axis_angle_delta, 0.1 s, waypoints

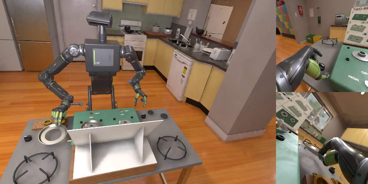R 490 -314 73, 75 -21 -63, 61 -17 77, 0, tips 15 42 122, 24 52 126, 7 54 125, -10 42 56, -22 42 51. L 378 265 95, 61 -28 -74, -66 -70 -27, 44, tips 15 -7 124, 15 -87 126, 6 -44 74, -10 -40 66, -22 -39 60. Camera 1334 -94 799, -82 28 -50, 26 96 11

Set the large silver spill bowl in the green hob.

right position: -0.1 6.7 3.7; rotation: -0.03 -0.05 1.00 8.6; thumb: 0.5 3.2 -1.9; index: -0.6 -2.2 -1.1; middle: -0.2 -1.8 -1.2; ring: 0.0 0.0 0.0; little: 0.0 0.0 0.0
left position: -1.5 6.9 -2.3; rotation: -0.60 0.45 0.66 11.2; gripper: 4.3; index: 0.0 0.0 0.0; middle: 0.0 0.0 0.0; ring: 0.0 0.0 0.0; little: 0.0 0.0 0.0
